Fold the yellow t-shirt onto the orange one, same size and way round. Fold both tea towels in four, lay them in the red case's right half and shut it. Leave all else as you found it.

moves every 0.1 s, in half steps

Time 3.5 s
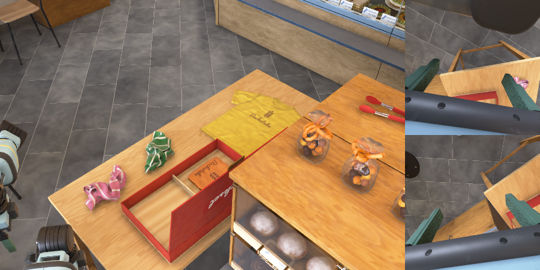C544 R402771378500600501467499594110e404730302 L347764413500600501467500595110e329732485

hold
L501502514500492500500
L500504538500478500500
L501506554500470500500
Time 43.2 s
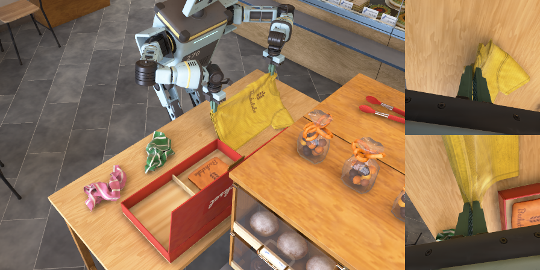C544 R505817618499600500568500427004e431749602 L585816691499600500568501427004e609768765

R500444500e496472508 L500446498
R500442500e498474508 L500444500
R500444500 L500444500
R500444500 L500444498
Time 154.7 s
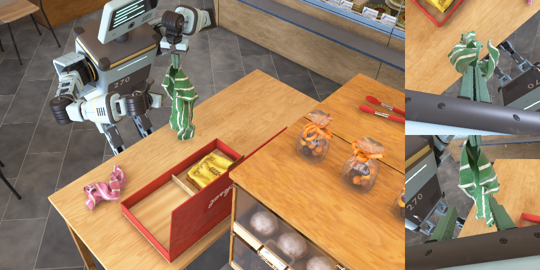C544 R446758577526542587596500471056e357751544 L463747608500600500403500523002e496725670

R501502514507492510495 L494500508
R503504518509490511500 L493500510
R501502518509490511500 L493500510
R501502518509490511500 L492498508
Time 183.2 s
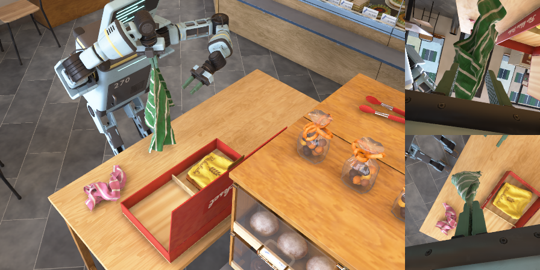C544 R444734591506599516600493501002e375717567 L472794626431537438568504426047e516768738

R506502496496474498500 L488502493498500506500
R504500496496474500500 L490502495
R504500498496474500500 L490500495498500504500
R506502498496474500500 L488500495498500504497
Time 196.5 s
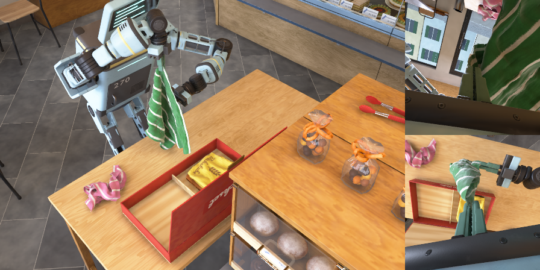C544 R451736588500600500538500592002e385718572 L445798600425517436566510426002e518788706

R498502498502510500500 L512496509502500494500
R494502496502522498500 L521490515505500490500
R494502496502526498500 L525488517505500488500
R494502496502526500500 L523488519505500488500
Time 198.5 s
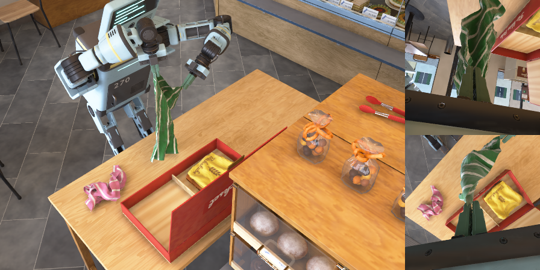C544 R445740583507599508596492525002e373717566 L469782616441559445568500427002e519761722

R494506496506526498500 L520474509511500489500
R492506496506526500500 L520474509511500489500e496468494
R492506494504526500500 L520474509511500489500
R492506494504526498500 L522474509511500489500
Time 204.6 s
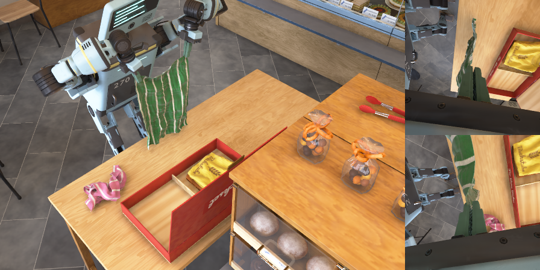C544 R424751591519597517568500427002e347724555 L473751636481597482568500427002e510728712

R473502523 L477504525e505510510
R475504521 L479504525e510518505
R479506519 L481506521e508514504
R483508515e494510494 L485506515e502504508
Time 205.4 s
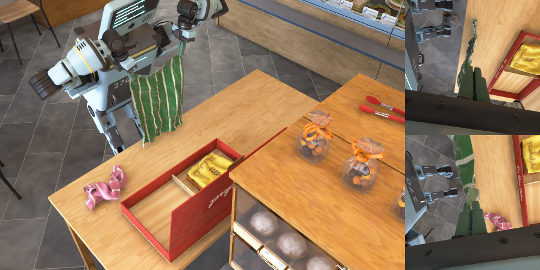C544 R417754597519597517568500427002e343727553 L466754643481597483568500427002e511731716

R496512504 L496512504
R498514500 L500514500500500502500
R502516498 L502514498
R504516496 L504516496
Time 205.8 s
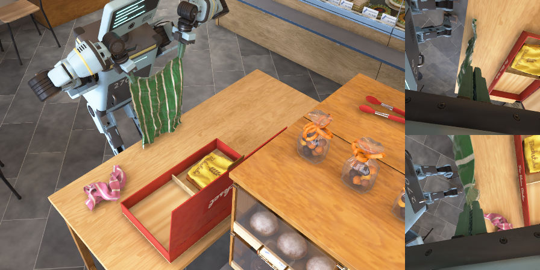C544 R417757597519597518568500427002e342728552 L466757643480597483568501427002e512732716

R506514494 L504514494
R506514492 L506514494
R509516490 L509516490
R511516489 L511516489
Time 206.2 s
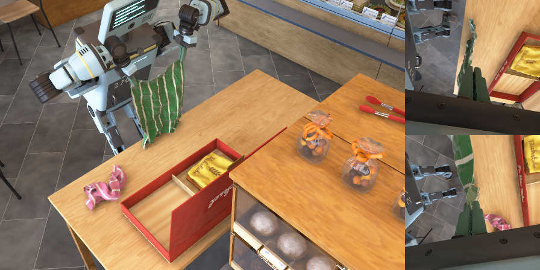C544 R418761596519597518568500427002e343730551 L468761641480597483568501427002e513734716

R513514487 L513514487
R513514485 L513514485
R515518483 L515518483
R515520483 L515520483
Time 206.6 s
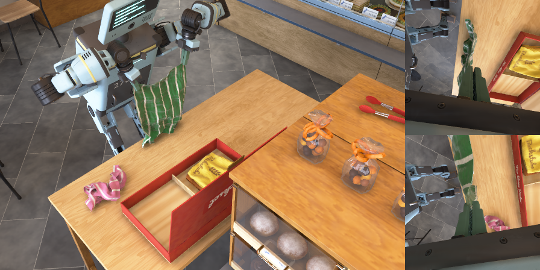C544 R421764592519597518568500427002e344732550 L471764638480597483568501427002e514736714

R517522483 L517522483e500502494
R517524481 L517524481e502504496
R519526479 L517526479
R519528479 L519528479
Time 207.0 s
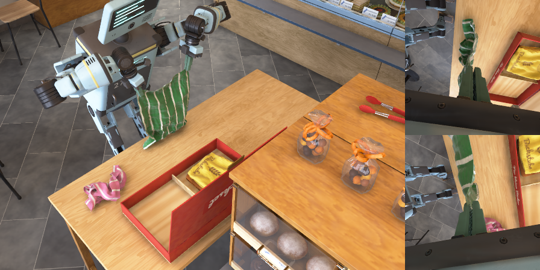C544 R425769588519597518568500427002e346735549 L474769634480597483568501427002e514737713

R519530477 L519528479
R519530477 L519530479
R519528479 L519530479
R519528479e508510496 L519528479
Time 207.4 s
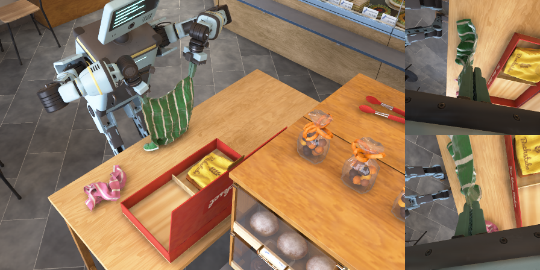C544 R430776583519597518568500427002e348739547 L479776629480597483568501427002e516741710

R519530479e508510496 L519528479
R519528479e508510496 L519528479
R519528479 L519528479
R519530479 L519530479
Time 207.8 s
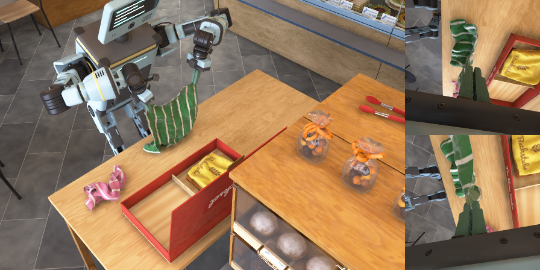C544 R434782579519597518568500427002e351741547 L483782625480597483568501427002e517744708

R519530479 L519530479
R519528479 L519528479
R517528479 L519528479
R517528477 L519530479
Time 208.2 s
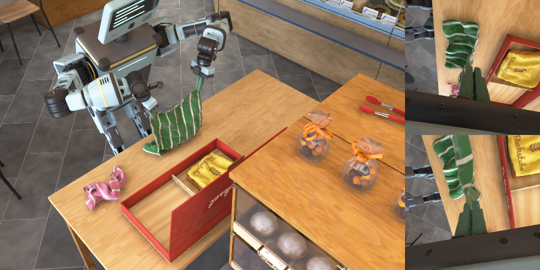C544 R438788575519597518568500427002e353744546 L487788621480597483568501427002e517747705

R519530477 L519528479
R521530479 L519528479e501508486
R519530481 L519528479e501508486
R519528477498500500500 L521530479e501508486
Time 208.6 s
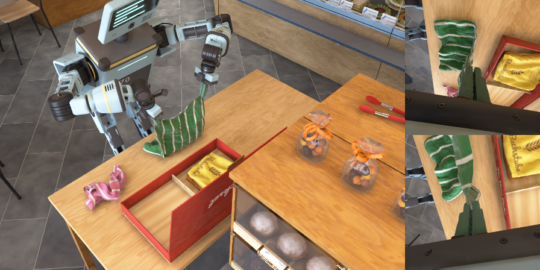C544 R442795570519597518568500427002e356748545 L492795615480597483568501427002e518749702

R519530477 L519530479
R519526479 L519528479
R519528479 L519530479
R519530479 L519530479
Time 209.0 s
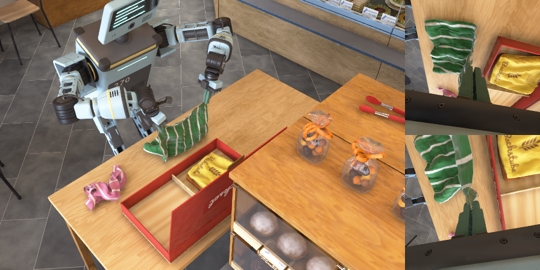C544 R447801565519597517568500427002e360751545 L496801611480597483568501427002e518752698

R519530479 L519528479
R519530479 L519528479
R519528479 L519528479
R517526479e518506503 L519528481
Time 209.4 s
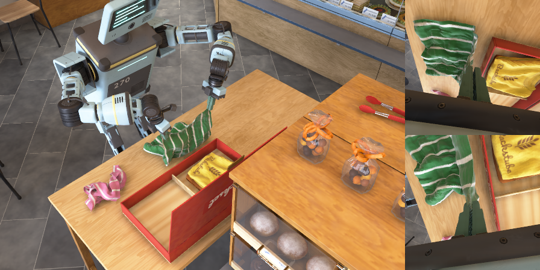C544 R451807560519597517568500427002e363755545 L500808606480597483568501427002e518756694

R511516487 L513518487
hold
hold
hold
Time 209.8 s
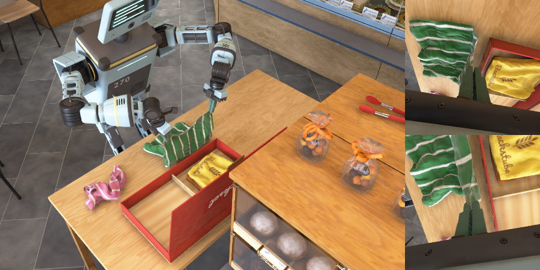C544 R452809559519597517568500427002e365755545 L501809605481597483568501427002e518756693

R500500500
hold
hold
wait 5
R493506510498500498500 L491506510498500498500
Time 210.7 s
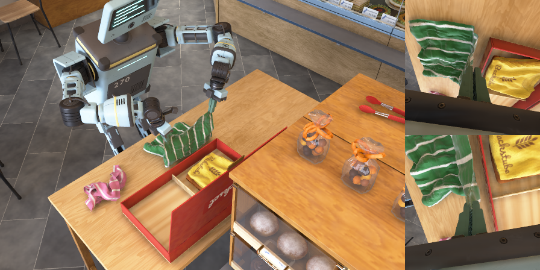C544 R452809559519597517568500427002e364755545 L501809605481597483568500427002e518756693

R485512517 L483512517496500496500
R481514521496500498500 L481514521496500496500
R483514521496500496500 L483514519496500496500
R483516519496500496500 L483514519496500496500
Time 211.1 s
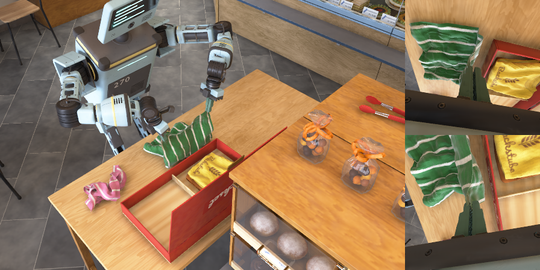C544 R449811563522597515568496427002e360756544 L498812609484597480568496427002e519757697

R481518519496500496500 L481514519494498498500
R481516521496502496500 L481514519494498498500
R483516521496502496500 L481516521496500496500e503498520
R483518521496500498500 L481518521496500496500
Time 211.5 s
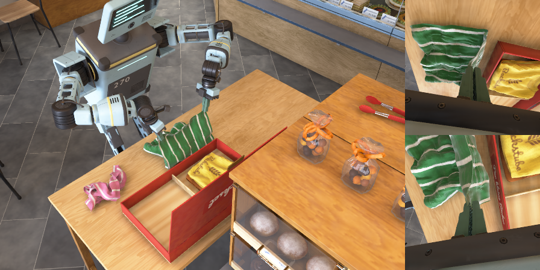C544 R445815568525596512567492426002e356757543 L494815613487596476568492427002e519758702

R481522521496500498500 L481522521496500496500
R481522521496500496500 L481522521496500498500
R479526521496500496500e486500499 L481524521496500498500
R481526521496500496500e488500499 L481524521496498496500
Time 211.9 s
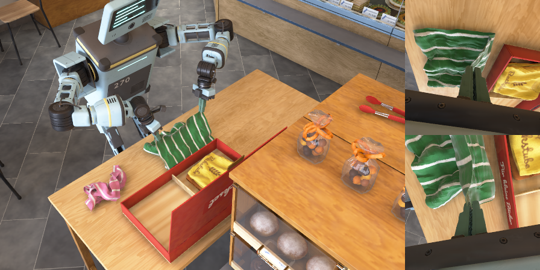C544 R440820572527596509567488426002e353758543 L490820618489596473568488428002e520760706

R481522521496502496500 L481524521
R479526523496502498500 L481526523496500498500
R481524521496500498500 L481524521496500496500
R481524521496500496500 L479524523496500496500
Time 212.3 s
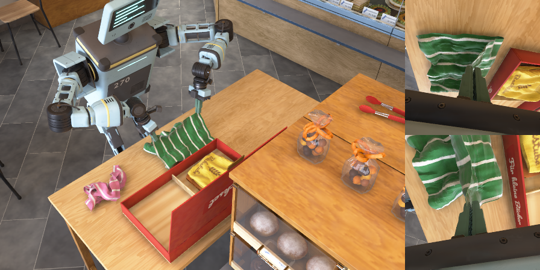C544 R436826577530595506566484426002e351760542 L485826622492595471568484429002e520762709

R481524521 L481524521496500498500
R481526521496500498500 L481524521496498498500
R483524519496500496500 L481524519496498496500
R483524517496502496500 L483524517496500496500
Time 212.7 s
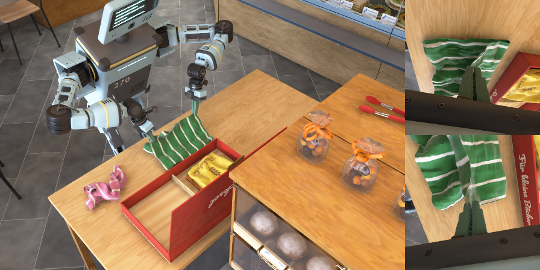C544 R432831581533595503565480427002e349762542 L481831627495594468569480430002e520765712

R483526517496502498500 L485524517496500498500e500508508
R487526515496500498500 L487526517496500498500
R489524515496500496500 L487524515
R487526515 L487524513498500498500
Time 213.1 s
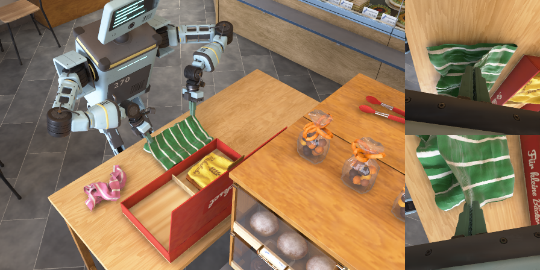C544 R429836585535594500564476427002e348766542 L478836630497594465568477431002e520767714

R485524513498500498500 L487524513496498496500
R487524513496500498500 L487526515496498496500
R487526515496500496500 L487526515
R487526515496500496500e502516500 L487524515496500498500
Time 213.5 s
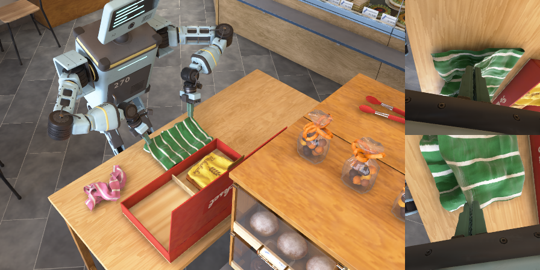C544 R426842588537593498563473427002e348770542 L475842633499593463568473432002e520771714

R487524513496502498500 L487524513496500496500
R487524513496502498500 L487524513496500496500
R487524513496500496500 L487522513
R489522511 L489522511498498498500
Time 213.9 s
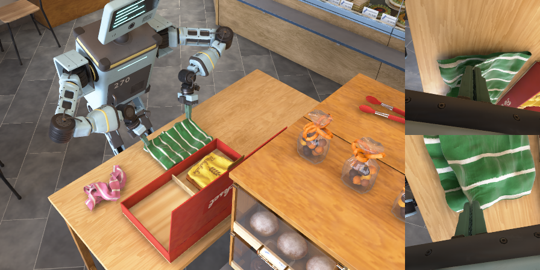C544 R423847591539592495562470428002e348775542 L473847636502592461567470432002e520776715

R489520509498500498500 L491520510496498498500
R489520509498500498500 L491520510496500498500e498512500
R491518510496500498500 L491518510496500498500
R491518510496502498500 L491516510498500498500
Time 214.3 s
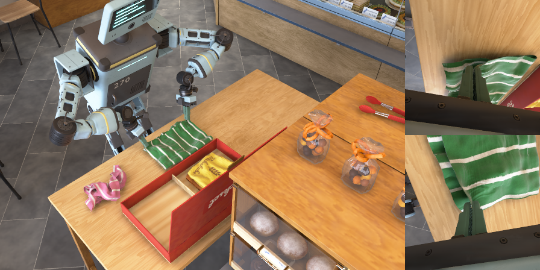C544 R421851593541591494561467428002e348779542 L471851638504591458567467434002e520779715

R491518510498502498500 L491516510498500498500
R491518510498500498500 L491518510498500498500
R492518508496500498500 L491518510498498498500
R491518510 L491518510496498496500
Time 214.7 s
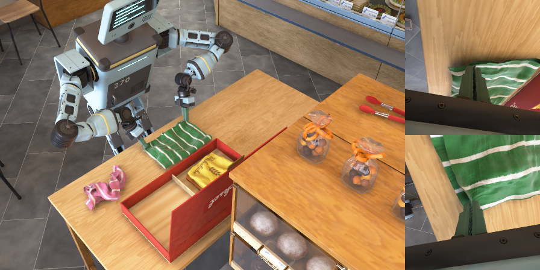C544 R419855595542590491560465428002e348783543 L469855640505590457567465435002e519782716

R493516510498500498500 L491516510
R496510506 L496510506
hold
hold
hold
